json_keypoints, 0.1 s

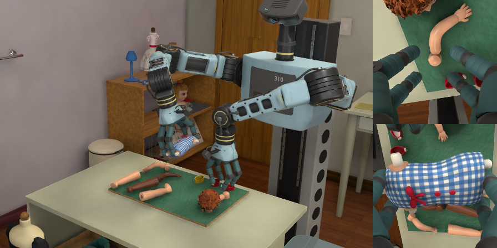R 496 -61 182, -20 21 -96, 98 12 -18, 95, tips 19 -58 131, 19 54 131, -19 57 131, -19 -53 131. L 424 64 77, 0 0 -100, -2 -100 0, 33, tips 19 25 131, 19 -25 131, -19 -25 131, -19 24 131. Base. Camera 1448 972 733, -65 -69 -32, -73 68 2
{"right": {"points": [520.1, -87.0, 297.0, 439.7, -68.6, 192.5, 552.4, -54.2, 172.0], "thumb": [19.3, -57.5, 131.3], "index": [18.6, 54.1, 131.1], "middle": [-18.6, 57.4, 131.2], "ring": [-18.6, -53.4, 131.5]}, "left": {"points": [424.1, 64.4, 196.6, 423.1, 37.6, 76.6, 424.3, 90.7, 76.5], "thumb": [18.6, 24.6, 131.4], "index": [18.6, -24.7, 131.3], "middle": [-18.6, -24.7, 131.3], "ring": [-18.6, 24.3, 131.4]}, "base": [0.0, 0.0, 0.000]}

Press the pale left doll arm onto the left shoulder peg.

{"right": {"points": [519.6, -86.0, 298.1, 446.7, -65.7, 192.3, 544.9, -54.2, 174.5], "thumb": [17.3, -21.5, 131.3], "index": [20.6, 0.1, 123.1], "middle": [-16.6, 0.4, 123.2], "ring": [-16.6, -1.4, 123.5]}, "left": {"points": [424.1, 64.2, 196.8, 423.0, 37.2, 76.9, 424.3, 90.6, 76.8], "thumb": [18.6, 24.8, 131.5], "index": [18.6, -24.2, 131.6], "middle": [-18.6, -24.2, 131.6], "ring": [-18.6, 24.7, 131.5]}, "base": [-0.1, -0.1, 0.000]}
